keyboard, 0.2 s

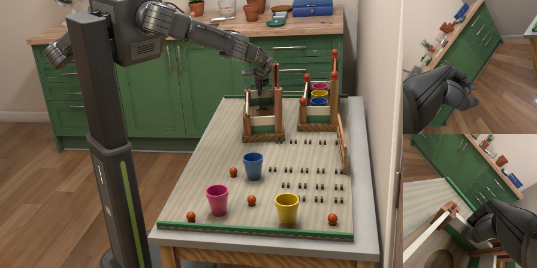R 176 806 2090, 0 100 4, 3 -4 100, 5, tips 13 28 105, 17 45 106, 4 46 106, -8 34 55, -18 33 50. L -405 662 2312, -2 100 2, -53 0 -85, 16, tips 12 -25 105, 20 -53 106, 5 -54 105, -8 -34 56, -18 -33 50. Base. Camera 910, -4 43 90, 99 10 0

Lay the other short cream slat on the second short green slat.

R> x1 thumb 0 -4 1 index 0 6 2 middle -2 0 0 L> x1
